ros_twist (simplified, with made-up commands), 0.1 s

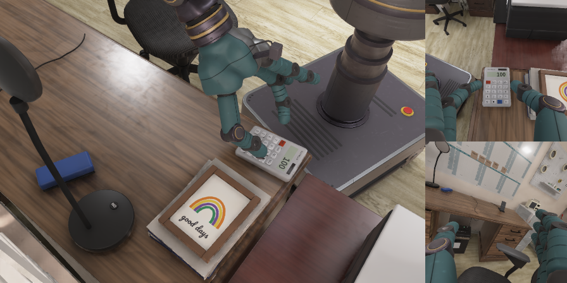R 374 -518 203, 100 2 -7, 5 -91 41, 202, tips 0 -119 232, 37 116 235, 0 116 235, -37 116 235. L 591 196 80, -25 56 -79, 91 41 0, 77, tips 0 54 232, 37 -159 211, 0 -52 235, -37 -165 206. Camera 962 538 715, -32 -49 -81, -84 54 1

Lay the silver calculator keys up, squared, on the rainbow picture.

right_twist: {linear: {x: 0.000, y: 0.000, z: 0.000}, angular: {x: 0.00, y: 0.00, z: 0.00}}
right_gripper: {position: 0.202}
right_thumb: {thumb_x: 0.000, thumb_y: 0.000, thumb_z: 0.000}
right_index: {index_x: 0.000, index_y: 0.000, index_z: 0.000}
right_middle: {middle_x: 0.000, middle_y: 0.000, middle_z: 0.000}
right_ring: {ring_x: 0.000, ring_y: 0.000, ring_z: 0.000}
left_twist: {linear: {x: -0.006, y: 0.011, z: -0.109}, angular: {x: 0.00, y: 0.00, z: 0.00}}
left_gripper: {position: 0.078}
left_thumb: {thumb_x: 0.000, thumb_y: 0.000, thumb_z: 0.000}
left_index: {index_x: 0.000, index_y: 0.000, index_z: 0.000}
left_middle: {middle_x: 0.000, middle_y: 0.000, middle_z: 0.000}
left_ring: {ring_x: 0.000, ring_y: 0.000, ring_z: 0.000}
